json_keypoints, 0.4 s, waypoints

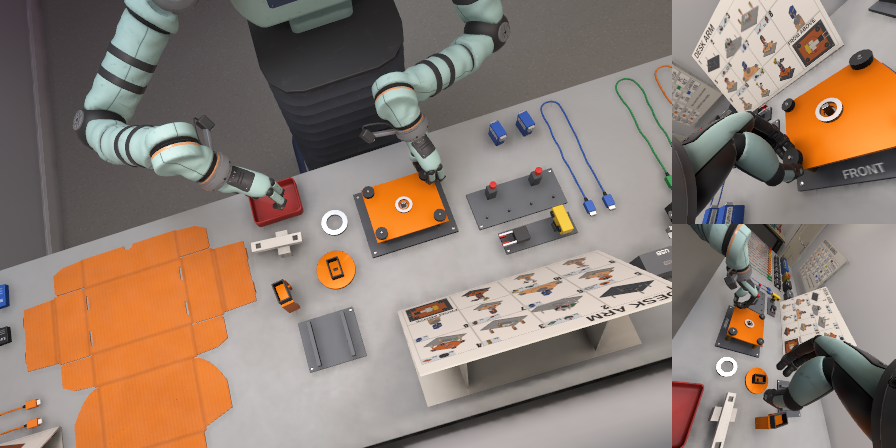R 426 -200 242, -1 0 -100, 53 85 -1, 30, tips 13 18 105, 18 61 105, 4 60 105. L 399 108 65, 0 0 -100, -91 -42 0, 17, tips 13 -20 104, 18 -51 106, 3 -49 105. Base. Camera 854 -46 1124, -36 -5 -93, 26 95 -15
{"right": {"points": [427.2, -199.7, 362.1, 412.3, -221.3, 242.4, 438.8, -179.1, 241.8], "thumb": [12.8, 18.1, 104.5], "index": [17.7, 60.7, 105.5], "middle": [3.6, 60.4, 105.1]}, "left": {"points": [398.7, 108.2, 185.1, 382.4, 100.5, 65.0, 416.0, 116.3, 65.2], "thumb": [12.8, -20.0, 104.5], "index": [17.9, -50.7, 105.7], "middle": [3.0, -48.8, 105.1]}, "base": [0.0, 0.0, 0.000]}

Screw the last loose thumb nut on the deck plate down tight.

{"right": {"points": [427.0, -199.9, 362.1, 412.1, -221.8, 242.5, 438.7, -179.3, 241.9], "thumb": [13.5, 17.5, 104.7], "index": [17.8, 61.0, 105.6], "middle": [3.6, 60.0, 104.7]}, "left": {"points": [398.8, 107.4, 185.8, 388.1, 105.8, 65.7, 410.4, 109.4, 65.8], "thumb": [13.9, -34.2, 100.7], "index": [17.2, -39.6, 101.7], "middle": [3.5, -43.6, 102.6]}}
